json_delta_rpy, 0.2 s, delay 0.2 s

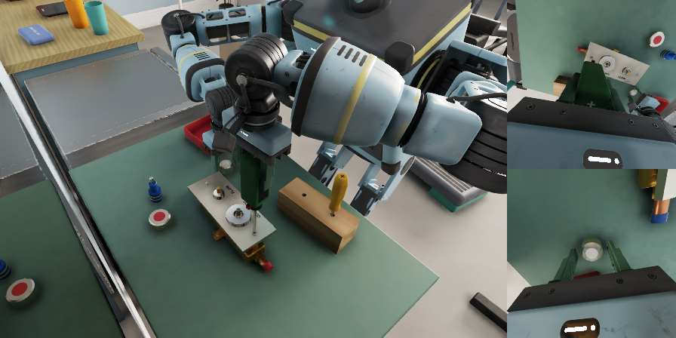R 392 -134 868, 0 0 -100, 100 0 0, 54. L 502 133 1099, 0 1 -100, 12 -99 -1, 42. Base. Camera 767 456 1517, -45 -56 -69, -79 61 2

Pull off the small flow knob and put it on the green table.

{"right": {"position": {"x": 16.5, "y": -18.9, "z": 34.5}}, "left": {"grip": 0.27}}
